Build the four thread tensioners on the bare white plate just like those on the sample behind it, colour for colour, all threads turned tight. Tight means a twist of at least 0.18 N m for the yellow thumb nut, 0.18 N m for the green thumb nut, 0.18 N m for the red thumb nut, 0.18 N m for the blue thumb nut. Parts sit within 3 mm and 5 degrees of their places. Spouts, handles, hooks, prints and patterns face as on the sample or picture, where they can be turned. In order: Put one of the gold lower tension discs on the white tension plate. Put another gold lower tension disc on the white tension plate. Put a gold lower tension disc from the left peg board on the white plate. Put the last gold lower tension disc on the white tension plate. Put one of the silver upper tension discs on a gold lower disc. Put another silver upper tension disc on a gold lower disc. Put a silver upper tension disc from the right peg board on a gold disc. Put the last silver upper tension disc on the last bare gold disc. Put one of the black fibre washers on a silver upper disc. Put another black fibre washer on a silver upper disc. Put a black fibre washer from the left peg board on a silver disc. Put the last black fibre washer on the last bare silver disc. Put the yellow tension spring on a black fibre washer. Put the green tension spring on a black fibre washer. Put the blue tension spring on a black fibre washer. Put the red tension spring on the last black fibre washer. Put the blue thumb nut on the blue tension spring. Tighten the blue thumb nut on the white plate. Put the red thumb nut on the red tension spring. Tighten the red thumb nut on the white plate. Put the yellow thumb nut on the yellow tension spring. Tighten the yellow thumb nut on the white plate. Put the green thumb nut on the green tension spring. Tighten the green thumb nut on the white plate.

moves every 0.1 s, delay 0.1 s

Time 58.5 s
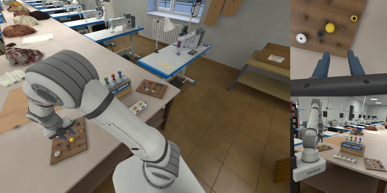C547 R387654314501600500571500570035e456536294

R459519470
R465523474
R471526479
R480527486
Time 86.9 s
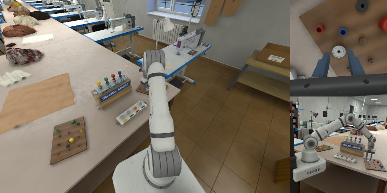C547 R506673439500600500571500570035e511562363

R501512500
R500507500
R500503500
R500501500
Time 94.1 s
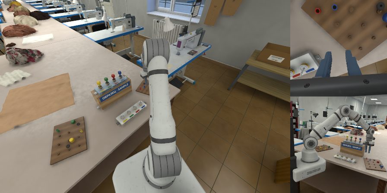C547 R512650434510599497590493543027e512551355

R525513543500506498500
R524518541500507497500
R524522539500507497500
R520526534500507498500
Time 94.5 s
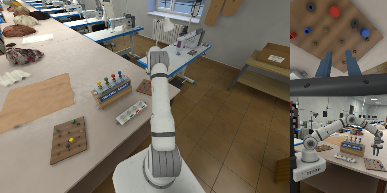C547 R523657452513599494594490534027e517572369

R517529528500507498500
R511529519500507498500
R506526510500507498500
R503518504500505498500
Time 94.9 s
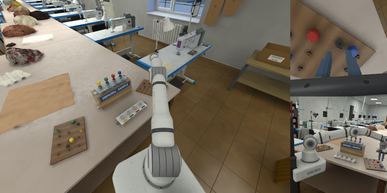C547 R530669462515599492596488524027e519595376

R502512501500504499500
hold
R500501500
hold
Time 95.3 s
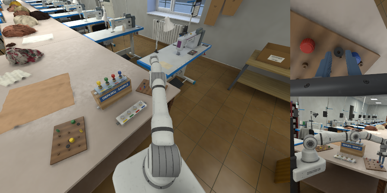C547 R531674463515598490597487519027e519599377

hold
R501504500500495502500
R502508499500492503500
R503509499500494502500
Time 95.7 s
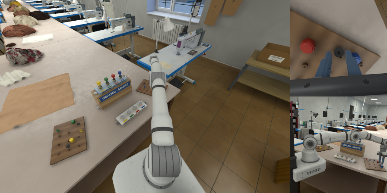C547 R531675463514599491596488524027e520598377

R501506499
R500504499
R500502500
R501501500500500500482
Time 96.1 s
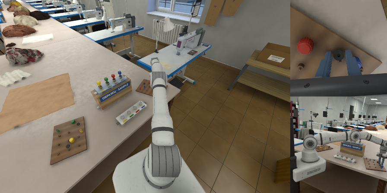C547 R531678463513599492596489527027e520598377

hold
hold
hold
hold
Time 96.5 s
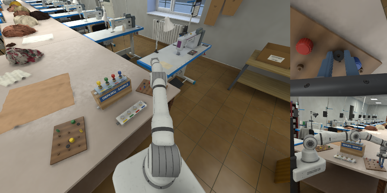C547 R531678462513599492596489527021e520599377

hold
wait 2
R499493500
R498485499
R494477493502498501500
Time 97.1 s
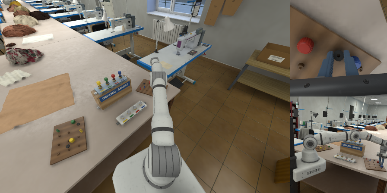C547 R531675462513599492596489527020e520596376

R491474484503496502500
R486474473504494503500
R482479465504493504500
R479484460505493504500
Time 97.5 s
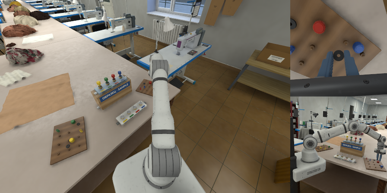C547 R525665452510600499594491534021e518569367

R478488458505493504500
R478491458504492504500
R478492458503492504500
R478494457504492504500
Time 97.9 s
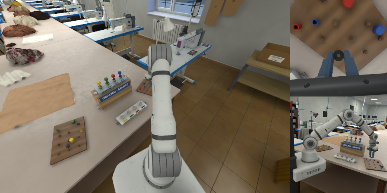C547 R515660435504600508590493544020e515549353

R477495457504492505500
R478496457504492505500
R478497458504493505500
R477498458503493505500
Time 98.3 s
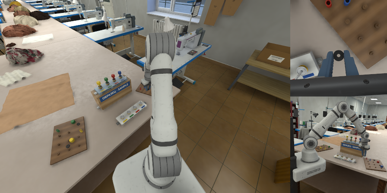C547 R506658418497599514585495553020e513539343

R477500458503492505500
R478501460503492505500
R480502463504492505500
R483505471504492506500
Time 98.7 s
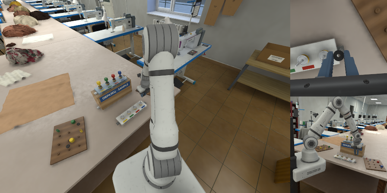C547 R496659399487597520578498563020e510529330

R487507479503493506500
R492507490502494505500
R496505498502495503500
R499503501
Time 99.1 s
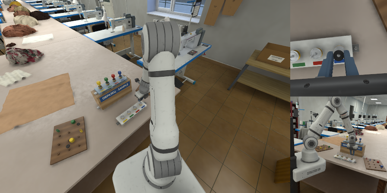C547 R492661394479595522572500570020e511528329

hold
hold
hold
R500501500
R500503500
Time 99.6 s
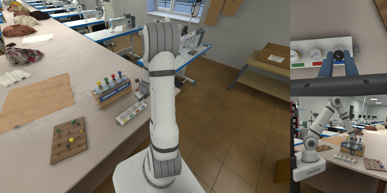C547 R492662394479595522571500570020e511528329

R500504500
R500505500
hold
hold
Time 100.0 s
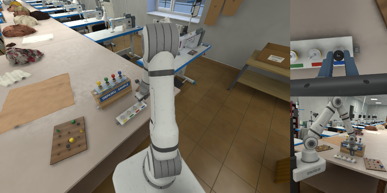C547 R492664394479595522571500570020e510529331

hold
R500506500
R500512500
R500515500
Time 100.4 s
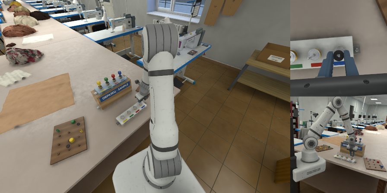C547 R492666394479595522571500570020e510531332

R500516500
R499512500
R500508500500500501510
R500503500500500501507
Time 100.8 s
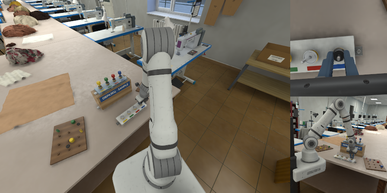C547 R492671394479595522571500570020e510533337

R500502500500500500500
hold
hold
hold
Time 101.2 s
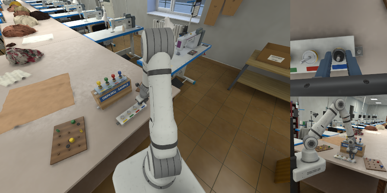C547 R492671394479595522571500570027e510534337

R501494498
R503486497
R504476500499500499500
R505471507498500498500
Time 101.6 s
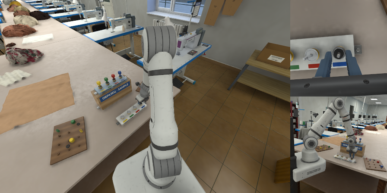C547 R493666393479595522571500570027e511530332

R505475525497500497500
R506482544496500496500
R506490554496500496500
R505495556496500496500
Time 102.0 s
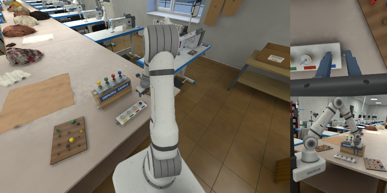C547 R495658409483597516571500570027e511533336

R504498555497500496500
R504501556497500496500
R504505555497500496500
R505507555497501497500
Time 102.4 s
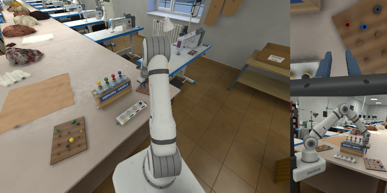C547 R497658433489599511571500570027e510547351

R504510555497501497500
R504514554497500496500
R503518547498499496500
R502521539498500497500
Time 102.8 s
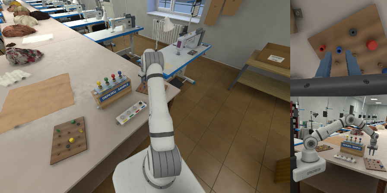C547 R499664456494600505571501570027e509570367

R502522527498500497500
R502522517498500496500
R500516508498500497500
R500511502499500498500
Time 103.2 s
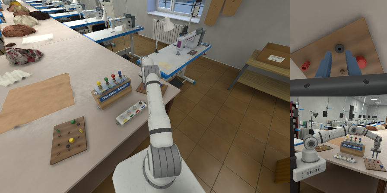C547 R500673464499600501571500570027e508589374

R500506500
R500501500500500500500
hold
hold
